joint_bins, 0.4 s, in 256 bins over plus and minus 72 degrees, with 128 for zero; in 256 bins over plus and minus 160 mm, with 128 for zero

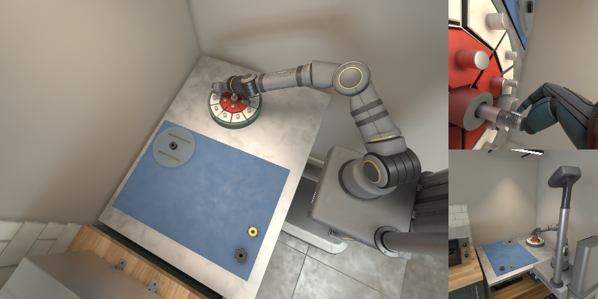R joints 50 67 56 78 -125 20 19, 694 -181 81, 44 -59 -68, 83 56 5, 4, tips 13 26 104, 14 50 105, 5 37 58. Torso joints 581. Base. Camera 342 320 855, 24 -28 -93, -90 -43 -10

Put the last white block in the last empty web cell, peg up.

123 125 119 123 157 121 111 0 128 128 128 128 128 128 128 128 128 128 128 128 128
